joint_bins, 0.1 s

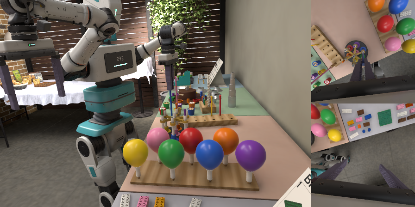R joints 123 -7 83 96 56 96 87, 311 -520 409, 0 0 -100, 0 -100 0, 128. L joints 119 24 -102 102 -64 86 80, 401 64 314, -1 0 -100, 10 -99 0, 10. Torso joints 387. Base. Camera 946 -825 550, -56 78 -29, 82 56 -8

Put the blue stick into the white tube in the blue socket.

128 128 128 128 128 128 128 255 128 128 128 128 128 128 128 1 128 128 128 128
